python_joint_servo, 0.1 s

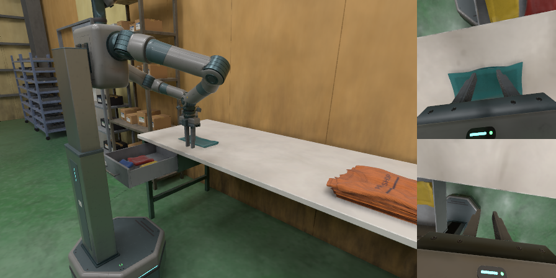R joints 64 62 -113 128 -132 65 78, 354 -323 903, 0 0 -100, 0 -100 0, 34. L joints 61 5 -93 73 64 -77 71, 575 -60 875, 0 0 -100, 2 100 0, 59. Torso joints 921. Base. Camera -511 -1357 1356, 67 68 -30, 71 -70 -1
right.servo_j([1.119, 1.090, -1.970, 2.243, -2.296, 1.133, 1.364])
right.gripper.move(0.034)
left.servo_j([1.066, 0.080, -1.630, 1.270, 1.110, -1.338, 1.239])
left.gripper.move(0.059)
torso.move(0.921)
base.move(0.000, 0.000, 0.000)

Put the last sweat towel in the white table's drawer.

left.servo_j([1.052, -0.030, -1.608, 0.972, 1.133, -1.269, 1.059])
